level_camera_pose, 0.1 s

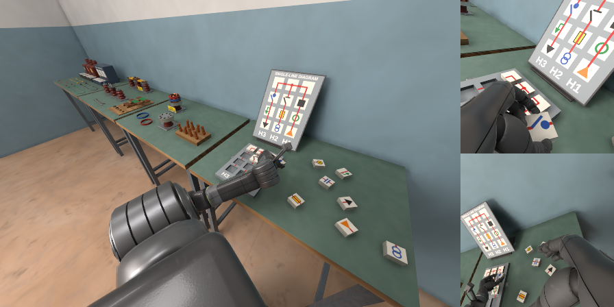R 412 174 106, -65 45 61, 74 20 64, 96, tips 15 -12 123, 21 106 124, 4 106 125, -13 107 122, -28 104 102. L 194 466 491, 69 63 36, 45 2 -89, 24, tips 15 -20 124, 15 -73 125, 7 -43 67, -10 -40 59, -22 -40 53. Base. Head 57 39. Camera 546, -2 64 76, 100 3 0
R603544276435545561574520564096t500500500i500500500m500500500r500500500l500500500 L549617373569563536545502411024t500500500i500500500m500500500r500500500l500500500 B500500500 E500500

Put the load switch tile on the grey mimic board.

L538617382563562547558504418009t501481496i502518496m500500497r500499499l500499498 E499500
